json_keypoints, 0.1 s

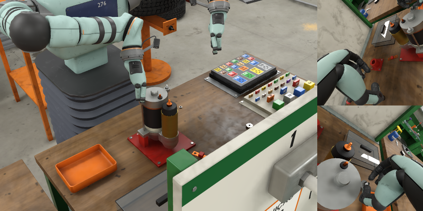R 421 -51 183, 0 0 -100, 87 -50 0, 5, tips 14 26 90, 15 52 91, 5 37 62. L 443 213 253, 0 0 -100, -77 64 0, 15, tips 14 -20 91, 14 -59 92, 6 -37 62. Base. Camera 1133 -520 795, -64 48 -60, 62 79 -3
{"right": {"points": [420.8, -51.2, 302.7, 409.8, -44.8, 182.7, 431.8, -57.4, 182.7], "thumb": [14.2, 26.4, 90.5], "index": [14.8, 52.3, 91.4], "middle": [5.3, 36.5, 62.4]}, "left": {"points": [443.6, 213.2, 373.1, 429.9, 224.6, 253.1, 457.0, 202.0, 253.0], "thumb": [14.3, -20.0, 91.0], "index": [14.0, -59.0, 91.9], "middle": [5.7, -36.9, 62.3]}, "base": [0.0, 0.0, 0.000]}

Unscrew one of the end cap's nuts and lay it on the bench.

{"right": {"points": [421.4, -51.6, 298.6, 410.9, -45.3, 178.6, 432.0, -57.4, 178.6], "thumb": [14.2, 29.4, 90.5], "index": [14.6, 49.9, 91.4], "middle": [5.2, 36.9, 62.4]}, "left": {"points": [443.5, 213.1, 372.7, 429.7, 224.6, 252.7, 457.1, 201.8, 252.6], "thumb": [14.3, -19.7, 90.7], "index": [13.9, -59.1, 91.8], "middle": [5.7, -36.9, 61.7]}, "base": [0.0, 0.1, 0.000]}
